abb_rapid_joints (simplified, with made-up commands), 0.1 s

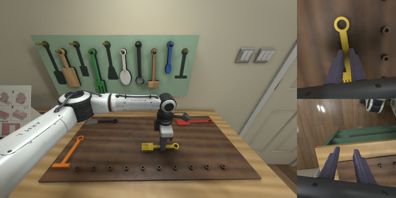R joints 105 74 -82 121 -74 107 49, 350 -330 181, 0 0 -100, -1 100 0, 34. L joints 90 17 -94 83 90 -85 -7, 491 47 33, 0 -1 -100, -96 -29 0, 15. Torso joints 312. Base. Head 16 29. Camera 158 25 487, 84 24 -48, 27 -96 0
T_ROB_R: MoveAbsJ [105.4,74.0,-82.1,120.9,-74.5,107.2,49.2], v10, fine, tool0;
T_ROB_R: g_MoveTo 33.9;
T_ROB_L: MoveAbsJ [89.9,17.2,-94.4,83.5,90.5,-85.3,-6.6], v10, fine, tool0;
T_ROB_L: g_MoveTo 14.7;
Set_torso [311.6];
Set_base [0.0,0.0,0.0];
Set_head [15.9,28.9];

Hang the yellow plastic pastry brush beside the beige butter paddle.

T_ROB_R: MoveAbsJ [105.4,73.9,-82.1,120.9,-74.5,107.2,49.2], v10, fine, tool0;
T_ROB_L: MoveAbsJ [92.9,18.9,-92.4,85.6,91.9,-88.4,-5.8], v200, fine, tool0;
T_ROB_L: g_MoveTo 0.0;
